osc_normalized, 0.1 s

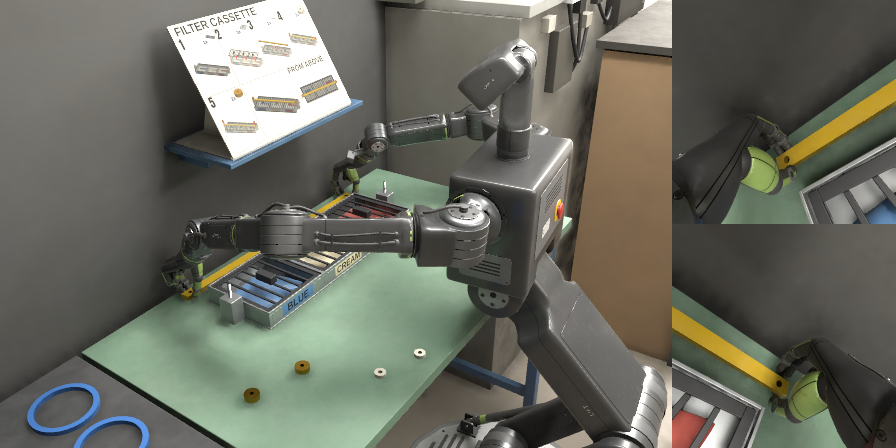R 614 -330 22, 0 0 -100, 99 -13 0, 35, tips 15 22 124, 24 72 125, 6 72 125, -10 40 66, -21 39 60. L 688 289 20, -1 1 -100, -99 12 1, 20, tips 15 -31 124, 23 -66 125, 6 -66 125, -10 -42 56, -22 -42 51. Base. Camera -336 1235 915, 47 -74 -48, -86 -51 -5

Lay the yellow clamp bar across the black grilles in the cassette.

[-0.001, 0.000, -0.014, 0.000, 0.000, 0.000, 0.27, 0.000, 0.000, 0.000, 0.000, 0.000, 0.000, 0.000, 0.000, 0.000, 0.000, 0.000, 0.000, 0.000, 0.000, 0.000, 0.000, 0.000, 0.000, 0.000, 0.000, 0.000, 0.90, 0.000, 0.000, 0.000, 0.000, 0.000, 0.000, 0.000, 0.000, 0.000, 0.000, 0.000, 0.000, 0.000, 0.000, 0.000, 0.000, 0.000, 0.000]
